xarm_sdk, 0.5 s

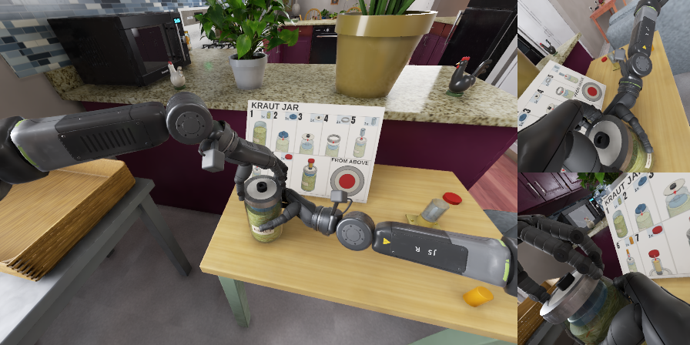R 532 62 105, -21 95 -25, 98 22 0, 89, tips 13 -6 123, 18 100 125, 3 95 126, -13 97 122, -28 94 107. L 526 60 183, -1 -5 -100, -44 89 -4, 83, tips 15 -1 125, 21 -99 126, 4 -99 125, -12 -95 122, -27 -96 107. Base. Camera 211 13 511, 75 12 -65, 13 -99 -3
right.set_servo_cartesian([531.7, 61.8, 104.8, 179.4, -75.6, 103.2])
right.set_gripper_position(784)
right.move_thumb(13.0, -6.2, 123.3)
right.move_index(18.3, 99.9, 125.5)
right.move_middle(3.0, 94.9, 125.5)
right.move_ring(-13.3, 96.5, 121.9)
right.move_little(-27.8, 94.3, 107.2)
left.set_servo_cartesian([525.6, 60.0, 183.2, -177.6, -1.7, -153.6])
left.set_gripper_position(737)
left.move_thumb(15.4, -0.9, 124.6)
left.move_index(20.6, -99.1, 125.9)
left.move_middle(4.2, -99.2, 125.5)
left.move_ring(-12.4, -94.6, 122.0)
left.move_little(-27.4, -95.7, 106.7)
base.move(0.0, 0.0, 0.0)

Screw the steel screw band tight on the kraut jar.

right.set_servo_cartesian([530.2, 63.3, 96.4, 178.2, -78.2, 104.6])
right.set_gripper_position(654)
right.move_thumb(13.9, 29.8, 123.2)
right.move_index(19.1, 79.2, 128.7)
right.move_middle(5.6, 78.5, 123.6)
right.move_ring(-12.4, 90.3, 122.9)
right.move_little(-27.3, 91.3, 108.2)
left.set_servo_cartesian([526.3, 59.1, 172.7, -180.2, -0.9, -154.1])
left.set_gripper_position(605)
left.move_thumb(13.1, -42.7, 118.7)
left.move_index(18.3, -77.7, 128.2)
left.move_middle(5.9, -81.4, 125.4)
left.move_ring(-11.5, -90.3, 122.4)
left.move_little(-27.3, -95.8, 106.8)
